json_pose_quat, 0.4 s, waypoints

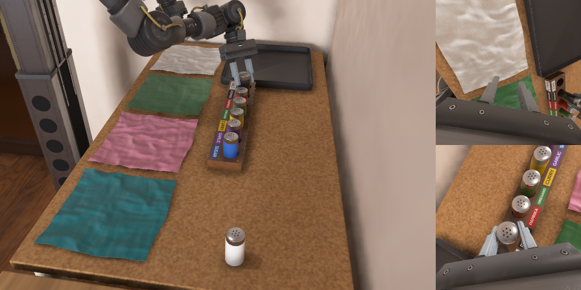R 561 -98 92, 23 -45 -86, -89 -46 0, 39. L 336 162 134, 34 -5 -94, 74 -61 30, 40. Base. Camera 503 -1211 677, -2 80 -61, 100 3 0
{"right": {"position": [0.561, -0.098, 0.092], "rotation": [0.136, 0.825, -0.501, 0.223], "gripper": 0.039}, "left": {"position": [0.336, 0.162, 0.134], "rotation": [0.097, 0.885, 0.432, 0.143], "gripper": 0.040}, "base": [0.000, 0.000, 0.000]}

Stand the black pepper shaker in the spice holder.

{"right": {"position": [0.562, -0.098, 0.082], "gripper": 0.034}}
